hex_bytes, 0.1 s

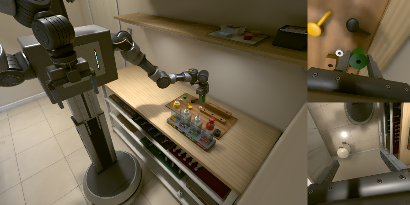R -262 309 438, 0 100 0, 75 0 66, 110. L 374 759 1020, 14 99 4, 69 -12 71, 42. Base. Camera 819, -1 61 79, 100 2 0

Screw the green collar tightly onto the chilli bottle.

8008008008008008000007AA7C973C77679074EB37800800800
